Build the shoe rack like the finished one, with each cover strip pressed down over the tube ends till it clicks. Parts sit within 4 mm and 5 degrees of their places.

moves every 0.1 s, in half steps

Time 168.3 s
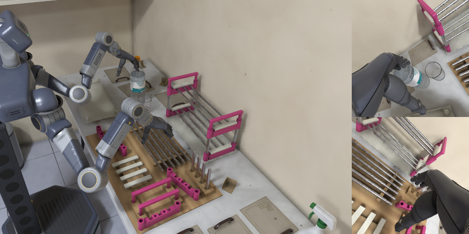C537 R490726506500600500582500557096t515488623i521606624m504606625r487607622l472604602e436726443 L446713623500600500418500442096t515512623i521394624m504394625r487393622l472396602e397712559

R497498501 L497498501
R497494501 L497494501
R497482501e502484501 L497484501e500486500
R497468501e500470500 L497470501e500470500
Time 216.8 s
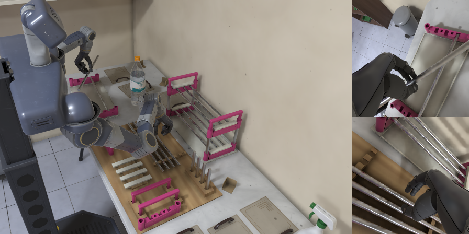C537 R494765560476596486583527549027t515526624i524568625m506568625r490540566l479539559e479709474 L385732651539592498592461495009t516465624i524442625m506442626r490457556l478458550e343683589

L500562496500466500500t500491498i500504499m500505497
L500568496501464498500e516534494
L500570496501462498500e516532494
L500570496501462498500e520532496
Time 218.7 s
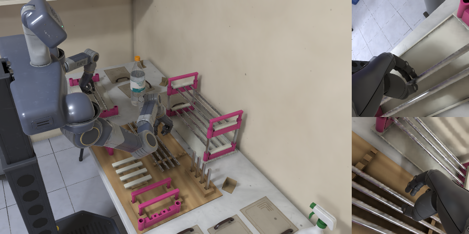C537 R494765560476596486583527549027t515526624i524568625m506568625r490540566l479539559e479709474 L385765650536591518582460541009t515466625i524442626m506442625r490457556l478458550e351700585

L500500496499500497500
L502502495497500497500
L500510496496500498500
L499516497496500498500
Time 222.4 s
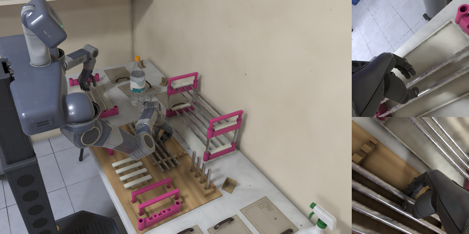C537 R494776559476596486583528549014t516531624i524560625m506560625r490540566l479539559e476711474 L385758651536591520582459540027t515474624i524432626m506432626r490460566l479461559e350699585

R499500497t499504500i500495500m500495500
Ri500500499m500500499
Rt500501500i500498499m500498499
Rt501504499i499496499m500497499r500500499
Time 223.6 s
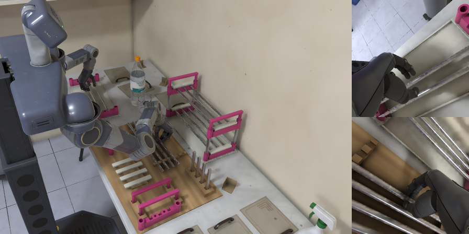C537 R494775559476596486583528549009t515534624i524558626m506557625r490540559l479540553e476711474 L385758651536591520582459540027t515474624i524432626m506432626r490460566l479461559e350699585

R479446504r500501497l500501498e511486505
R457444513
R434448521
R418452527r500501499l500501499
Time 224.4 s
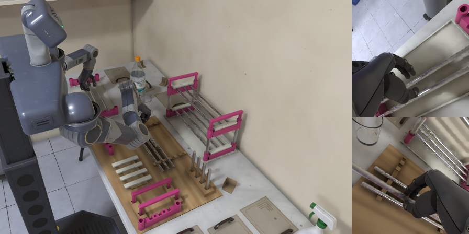C537 R463755570479597488584524549009t515534624i524557626m506557625r490543556l478541551e471707485 L385758651536591520582459540027t515474624i524432626m506432626r490460566l479461559e350699585

R402480528510506483500e457486542
R400498527512506479500e447486544
R404518527512506479500
R412534526511504481500
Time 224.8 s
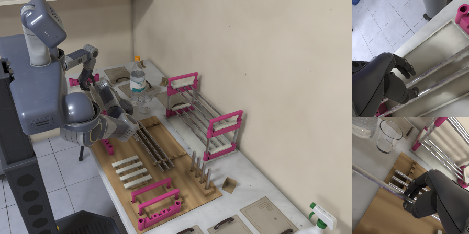C537 R445756576492600496588509546009t515533624i524557626m506557625r490543556l478541551e459704494 L385758651536591520582459540027t515474624i524432626m506432626r490460566l479461559e350699585

R427540520508504486500
R448534514506502492500
R471522507504500495500
R487510501
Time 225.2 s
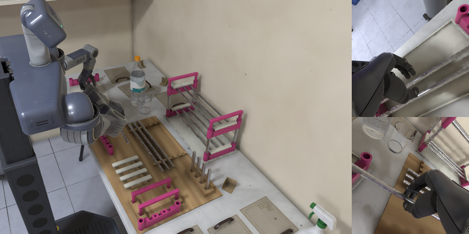C537 R433764580500600500589500545009t515533624i524557626m506557625r490543556l478541551e447704498 L385758651536591520582459540027t515474624i524432626m506432626r490460566l479461559e350699585

hold
hold
hold
B500502500
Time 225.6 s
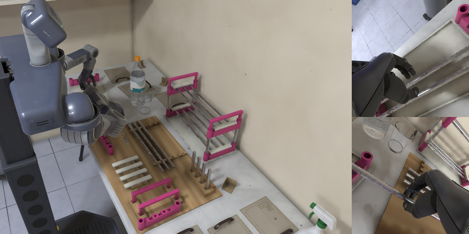C537 R433764580500600500589500545009t515533624i524557626m506557625r490543556l478541551e447704498 L385758651536591520582459540027t515474624i524432626m506432626r490460566l479461559e350699585

B499507500
B497515500
B496524500
B495532500
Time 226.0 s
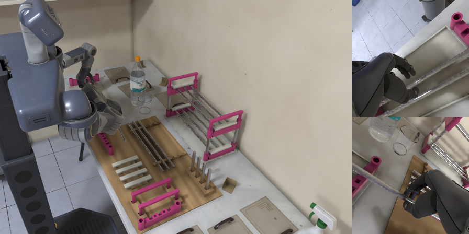C537 R428764586500600501589500545009t515533624i524557626m506557625r490543556l478541551e442704503 L380758656536591520582459540027t515474624i524432626m506432626r490460566l479461559e346699590

B493538500
B492543500
B492548500
B491552500
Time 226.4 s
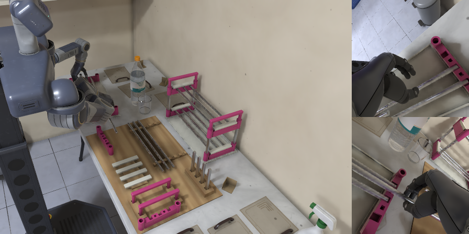C537 R415764601500600500589500545009t515533624i524557626m506557625r490543556l478541551e430704517 L367758672536591520582459540027t515474624i524432626m506432626r490460566l479461559e334699604

B490554500
Rt500507498m500497499 B490556500
B491557500
B491556500
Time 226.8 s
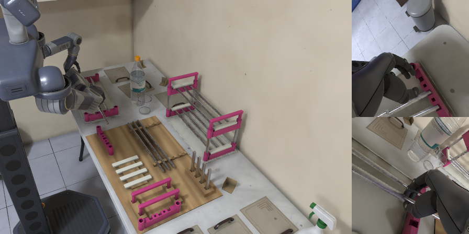C537 R401764618500600500589500545009t515533624i524557626m507558625r490543556l478541551e414704536 L353758688536591520582459540027t515474624i524432626m506432626r490460566l479461559e318699623

B491553500
B491550500
B492546500
B493541500
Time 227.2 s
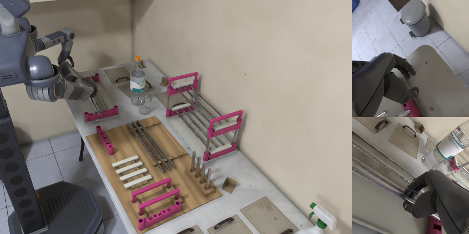C537 R385764637500600500589500545009t515533624i524557626m507558625r490543556l478541551e400704553 L337758707536591519582459540027t515474624i524432626m506432626r490460566l479461559e304699640

B494534500
B495528500
B496520500
B498512500
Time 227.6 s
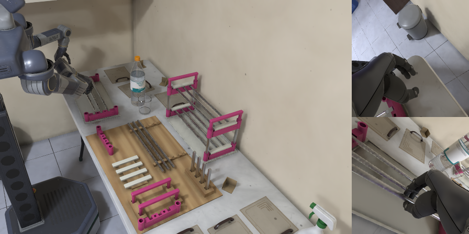C537 R378764645500600500589500545009t515533624i524557626m507558625r490543556l478541551e392704563 L330758716536591519582459540027t515474624i524432626m506432626r490460566l479461559e295699650

hold
hold
hold
hold
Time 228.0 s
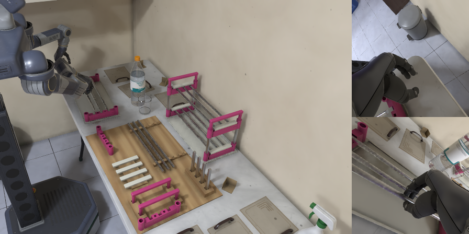C537 R378764645500600500589500545009t515533624i524557626m507558625r490543556l478541551e391704564 L330758716536591520582459540027t515474624i524432626m506432626r490460566l479461559e295699650

hold
hold
hold
hold
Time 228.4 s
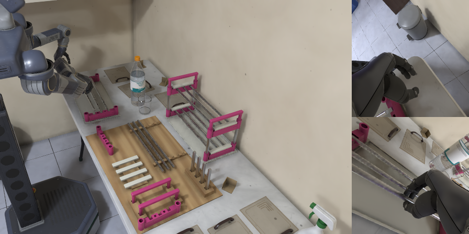C537 R377764646500600500589500545009t515533624i524557626m507558625r490543556l478541551e391704564 L330758716536591520582459541027t515474624i524432626m506432626r490460566l479461559e295699651

hold
hold
R500504496496502498500
R500510496493506497500
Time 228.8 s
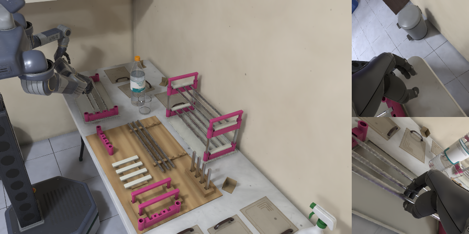C537 R378764645500600499589500545009t515533624i524557626m507558625r490543556l478541551e390703564 L330758716536591520582459540027t515474624i524432626m506432626r490460566l479461559e295699651

R499514497
R499516497497502497500
R498514499499500497500
R497510503502500501500
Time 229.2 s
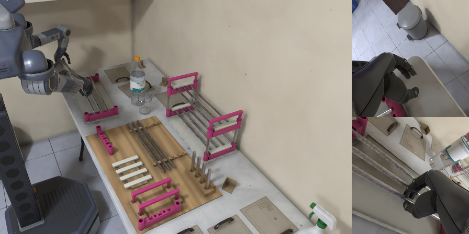C537 R377768646502600496590499543009t515533624i524557626m507558626r490543556l478541551e386702566 L330758716536591520582459540027t515474624i524432626m506432626r490460566l479461559e295699651

R499510502505500502500
R499512497507500503500
R500508496505500502500
hold
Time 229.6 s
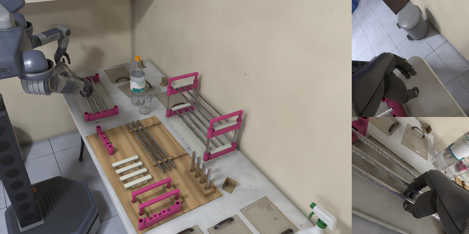C537 R377770646500600500590500543009t515533624i524557626m507558626r490543556l478541551e387704565 L330758716536591520582459540027t515474624i524432626m506432626r490460566l479461559e295699651

hold
Lt500501500i499498500m500501499
Lt500509502i498489502m499508494
Lt500522502i496476502m499519478
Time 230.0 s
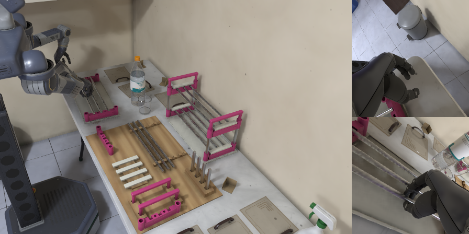C537 R377770646500600500590500543009t515533624i524557626m507558626r490543556l478541551e387704564 L330758716536591520582459540033t515479625i523425627m506437621r490460566l479461559e295699651

Lt500532500i496468499m499521463
Lt500529497i494474496m499513461
Li497486496m500506474
Li498495498m501502487
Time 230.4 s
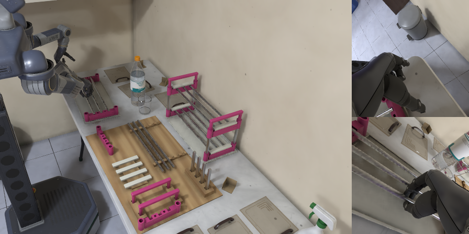C537 R377770646500600500590500543009t515533624i524557626m507558626r490543556l478541551e387704565 L330758716536591520582459540068t515509624i518397625m505455580r490460566l479461559e295699651

Li497498499m501501494
hold
Li498497499
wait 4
Rt502507498m499496498
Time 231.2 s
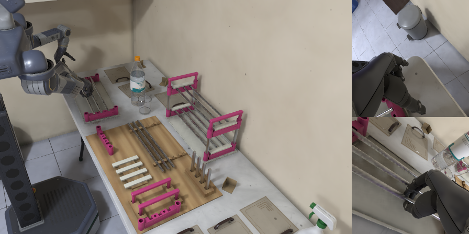C537 R377770646500600500590500543009t515533624i524557626m507558626r490543556l478541551e387704565 L330758716536591520582459540071t515512623i515395624m506456574r490460566l479461559e295699651

hold
Rt501506499i499496499 Lt500494501i500502501
R500504496t500503499i500499499m500499499 L499496497500508500500t500485501i500511501
R501510494t499500500i500501500m501501500 L499496497499518502500t500485499i500512502
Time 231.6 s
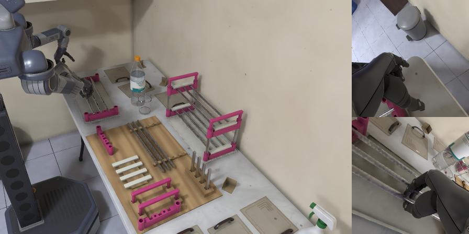C537 R377771646500600500590500543010t515533624i524557625m506557625r490543556l478541551e387704564 L330758716536591519583459539063t515505624i515399625m506456574r490460566l479461559e295699651

R500508496t500499500i500502500m501502500 L498494499498526504500t500487494i500512498
Rt500497500i500503500m500503500 L500494500500534504500t500488487i500512490
R501498498t500496500i500504500m500504500 L500494500500538504500t501489485i500512485
Rt500493500i500509500m500509500r500498504l500500502 L500494500498538504500t501489488i501511485
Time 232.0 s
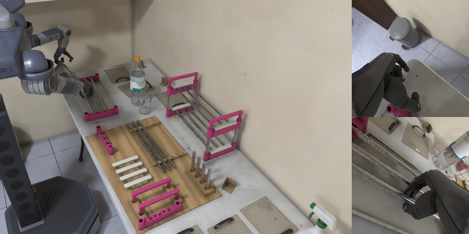C537 R377772646500600500590500543017t514529624i524561625m507561625r490543556l478541551e386704564 L330757716537593507592463515033t516486611i515419613m506456574r490460566l479461559e294698651

R499494497t500496500l500499503 L500492500498538504500t502488493i502510491e491484505
R500490496m500508501r500498507l501498506 L500494500500538504500t501492498i502510497
R504470495t501500500m499506501 L500494500501538503500i501506499
R509450495500498500500l500500503 L501494498501536503500t500499500i500504500
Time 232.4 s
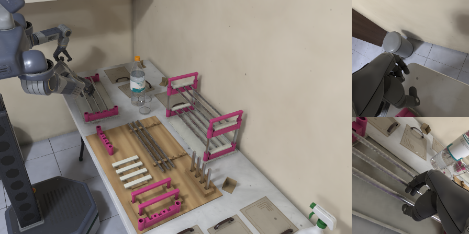C537 R378769646501600500590499543027t514526624i524568625m507569625r490541563l479539556e388704564 L330756716535594498593465491019t517477607i517430608m506456574r490460566l479461559e292696651

R527448488502494501500m500499500r500500502l500500502 L502494495503532503500
R550460476500490500500r500500502l500500502 L508494488503526503500
R576474466500486500500 L515494476501528503500t500501499i500502499
R595484459500482500500r500500502e588524441 L523494464500532504500t500497499i501505498m500500498r500500499l500500499e484498491
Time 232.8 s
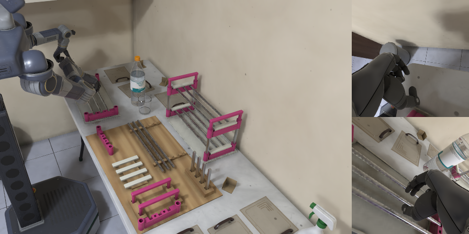C537 R391760641500600501586499551027t515526624i524568625m506568625r490541565l479539559e401708558 L332755713531595490589468467018t517477606i517432607m506456574r490460566l479461559e289696650

R600492453501480498500e587524429 L528494453502536505500t500501500i500501500m501500500r499500500l500501500e483498490
R600492448501478498500e575524422 L529494450503536503500t500499501i500498501m500500501r500500501e483500488
R597492445501478498500e563522414 L533494447501538503500m500500501r500500501l500500501
R597490445501478498500e555520413 L534494445501538503500
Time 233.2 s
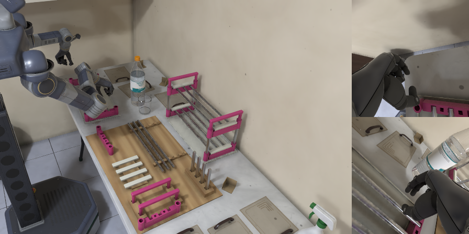C537 R412758630501600502577498564027t515526624i524568625m506568625r490541566l479539559e418713540 L339754702524596484577471443017t517475607i517431608m506456574r490460566l479461560e285695647

R595492440501478498500e547518409 L536494444503538503500
R594492437500476500500 L537494442503538503500
R591494434500476500500 L539494438503538503500
R587498427501476498500 L540494435504538502500
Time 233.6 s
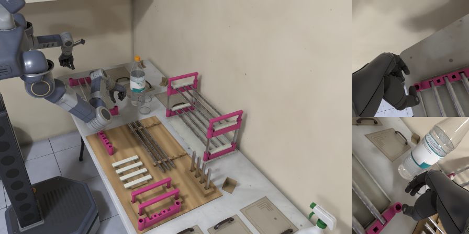C537 R430757618501600502566498575027t515526624i524568625m506568625r490541566l479539559e427717520 L346754691517597480561474425017t517475607i517431608m506456574r490460566l479461560e283696645

R584502421501474498500e516502402 L541494433504538502500e496496498
R581506418501474498500e515494404 L541496433504538502500e502494505
R578506414501474498500 L542498431504538502500e506496507
R571506411501472498500 L545498428504538502500
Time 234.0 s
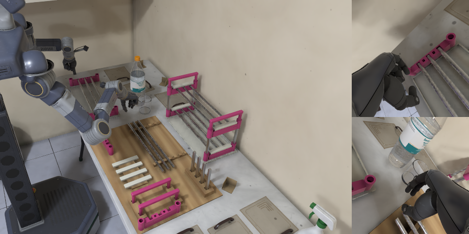C537 R450758599502600504547496588027t515526624i524568625m507568625r490541566l479539559e429717498 L356753675509597479534478409017t517475607i517431608m506456574r490460566l479461560e283696645

R565506404500472500500 L546498426504538502500
R558508401500472500500 L546500426504538502500
R550508398503472499500e496472417 L547502425504538500500e527502519
R543508394503470499500 L546502422503538499500e532502521
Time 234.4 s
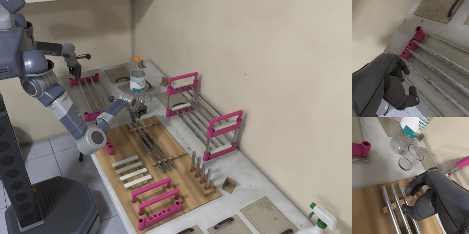C537 R462760578502600506528494596027t515526624i524568625m507568625r490541566l479539559e428712479 L366754659502598481506481402017t517475607i517431608m506456574r490460566l479461560e287696648

R536508391500470500500 L546500422503538499500e538504522
R528508390500472500500 L549500421504538500500
R519506390502472501500 L549502421504538500500
R511508389502472501500 L549502421504538500500
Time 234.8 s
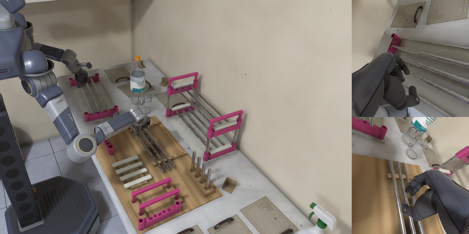C537 R467762554501600507507493599027t515526624i524568625m507568625r490541566l479539559e422708464 L377754642497599484478484404017t517475607i517431608m506456574r490460566l479461560e297699652

R504506388502472501500 L549502421503538499500e569516518
R498506387500472500500 L550502417503538497500e575516514
R493506389500472500500 L548500417503538497500e578518507
R486506389500474500500 L548500418503538497500e581520501
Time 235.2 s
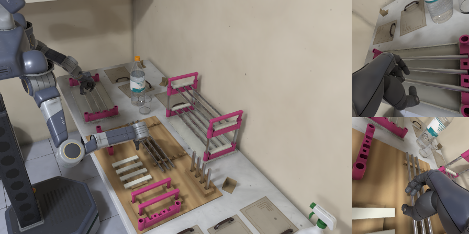C537 R467763530499600508487492599027t515526624i524568625m507568625r490541566l479539559e414707455 L388754624494599489451487414017t517475607i517431608m506456574r490460566l479461560e314703655

R482506389500474500500 L549502421503538497500e583518496
R477506391500474500500 L549502419503538497500e581518490
R472506391499476502500 L548502418502538496500e580516483
R467508393499478502500 L548502418502538496500e579514481
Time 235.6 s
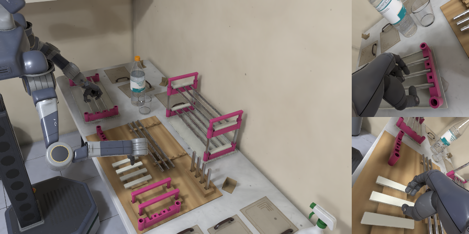C537 R462765506498600509470491595027t515526624i524568625m507568625r490541566l479539559e407704448 L399755606493599493428490431017t517475607i517431608m506456574r490460566l479461560e332707653

R462508393499478502500 L549500421502538496500e578510478
R462508395500478500500 L549500421502538495500e573506474
R460512399502478501500 L547502420502538495500e570502472
R458518404501480503500 L546502422502538496500e568500471
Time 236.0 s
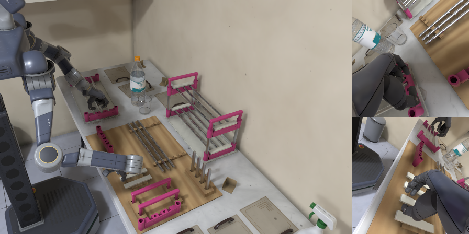C537 R455767486496599510457490590027t515526624i524568625m507568625r490541566l479539559e400701443 L409755591494600497413493452017t517475607i517431608m506456574r490460566l479461560e348708648

R464526425499484502500 L545502424500538496500e563496471
R475530449498490499500 L545500424501538494500e559492472
R485520474498494499500 L544500426501538494500e557490471
L544502427500538496500e553488469
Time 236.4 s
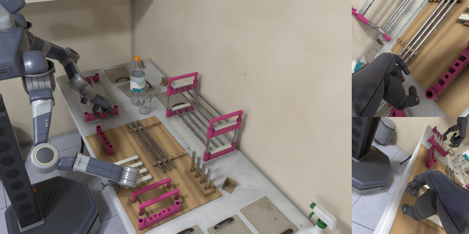C537 R449772473495599510449489586027t515526624i524568625m507568625r490541566l479539559e397700442 L419756574496600500402496479017t517475607i517431608m506456574r490460566l479461560e362707641

R497500501 L544500427500538496500e551486470
L543500429498538495500e547484469
L540500430498538495500e544482471
L541500433499538493500e542480471
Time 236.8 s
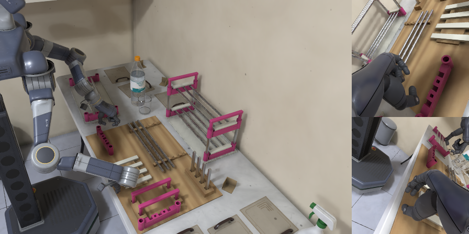C537 R449773473495599509449490585027t515526624i524568625m507568625r490541566l479539559e397700442 L430756556499600501401499511017t517475607i517431608m506456574r490460566l479461560e373703634

L540500435499538493500e540480470
L539500437498538495500e538478469
L539500438497538497500e535476470
L535502441495538496500e534476469
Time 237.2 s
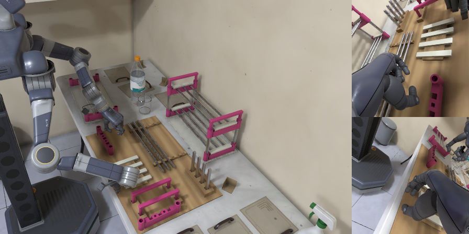C537 R449773473495599509449490585027t515526624i524568625m507568625r490541566l479539559e397700442 L439757542502600499408502539017t517475607i517431608m506456574r490460566l479461560e382698626

L534502443496538494500
L535500446498538495500
L532500449497538497500
L531502450495538496500
